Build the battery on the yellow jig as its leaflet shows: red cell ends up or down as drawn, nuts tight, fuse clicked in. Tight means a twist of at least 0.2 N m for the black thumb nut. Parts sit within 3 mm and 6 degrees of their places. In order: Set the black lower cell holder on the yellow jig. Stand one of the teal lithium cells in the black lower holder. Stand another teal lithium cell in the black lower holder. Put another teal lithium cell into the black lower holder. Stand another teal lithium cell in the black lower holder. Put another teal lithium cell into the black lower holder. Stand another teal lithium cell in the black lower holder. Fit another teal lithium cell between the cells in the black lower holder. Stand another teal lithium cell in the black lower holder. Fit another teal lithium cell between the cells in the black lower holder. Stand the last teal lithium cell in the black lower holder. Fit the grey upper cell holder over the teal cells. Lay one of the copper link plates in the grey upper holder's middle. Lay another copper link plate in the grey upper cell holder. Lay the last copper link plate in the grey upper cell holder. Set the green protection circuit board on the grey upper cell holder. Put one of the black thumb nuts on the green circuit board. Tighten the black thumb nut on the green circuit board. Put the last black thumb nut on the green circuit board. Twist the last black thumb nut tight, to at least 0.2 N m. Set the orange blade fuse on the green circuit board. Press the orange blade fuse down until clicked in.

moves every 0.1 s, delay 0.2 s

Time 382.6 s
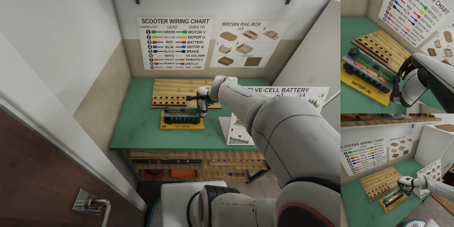C549 R543635373501600503495497600015t524541654i525592656m509561605r486557594l470556584e537533244

R500499500500484501500
R500499500500483501500
R501501500500480501500
R501501501500476501500
R500502501500474501500
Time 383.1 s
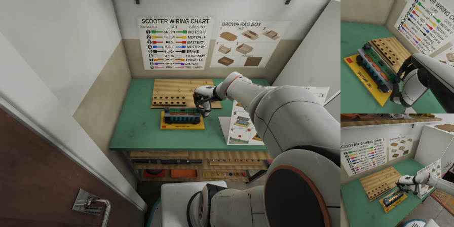C549 R543635373500600503463497593015t524541654i525592656m509561605r486557594l470556584e536532251

R500501501500477501500
R501501500500488501500
hold
hold
R500500499499500500500
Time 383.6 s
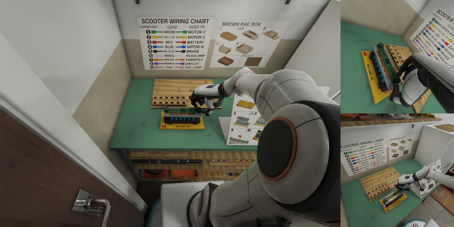C549 R543636374498600503437496577015t524541654i525592656m509561605r486557594l470556584e539531260

hold
hold
Rt500504500i500496500
Rt501510500i501490500
Rt500502499i500497499m500500499
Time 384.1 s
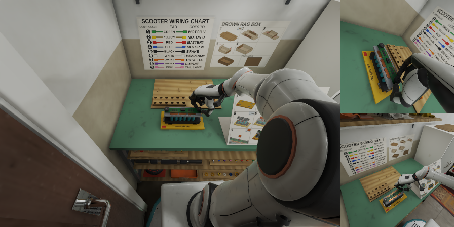C549 R543636374498600502437497578014t524542654i525592657m509561605r486557594l470556584e539531260

Rt501505497i501493496m500500496r500500497l500500497
Rt502512494i503488492m500499495r500500496l501500496
R501499499t502515493i503485491m500500495r500500496
R501498499500504500500i503485492m500500495r500500496l501501496
R500498499500513500500t502516494i503483493m500500495r500500496
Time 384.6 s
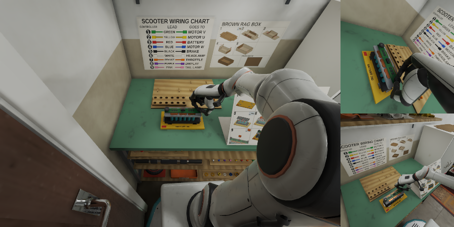C549 R543636374499600502437497577006t525547653i525588655m509561600r486557590l470556581e539531260

R500497499500520499500m500500496r500501496l501501497
R500497499501523499500m500500496r500501496l500501497
R500498499501524499500i502483492m500500496r500501496l500501497
R500499499501522500500
R500499499501519500500t506516493m500501497r499501497l500501497
